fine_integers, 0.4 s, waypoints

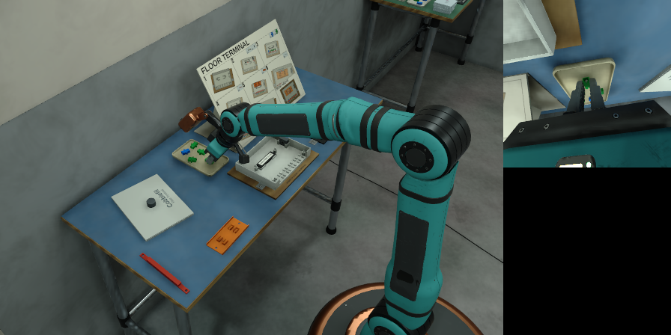R 753 -78 29, 48 2 -88, -3 100 0, 12. Camera 47 754 1010, 40 -61 -69, -83 -55 0
75278,-7751,2923,-400,26387,112,1157

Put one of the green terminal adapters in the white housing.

69508,-9717,8665,-269,26406,56,691
